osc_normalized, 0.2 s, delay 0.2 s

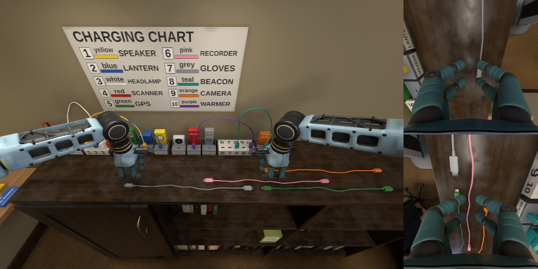R 478 -244 65, 0 -1 -100, 100 2 0, 16, tips 18 -16 131, 19 16 131, -19 16 131, -19 -16 131. L 477 248 65, 0 1 -100, -100 0 0, 17, tips 19 17 131, 19 -17 131, -19 -17 131, -19 17 131. Base. Head 0 43. Camera 137 1 572, 73 0 -68, 0 -100 0

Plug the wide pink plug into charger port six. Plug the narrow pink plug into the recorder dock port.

[-0.001, -0.013, -0.003, 0.000, 0.000, 0.000, 0.71, 0.000, 0.000, 0.000, 0.000, 0.000, 0.000, 0.000, 0.000, 0.000, 0.000, 0.000, 0.000, -0.001, -0.013, 0.004, 0.000, 0.000, 0.000, 0.69, 0.000, 0.000, 0.000, 0.000, 0.000, 0.000, 0.000, 0.000, 0.000, 0.000, 0.000, 0.000, -0.001, -0.221, 0.000, 0.000, 0.000]
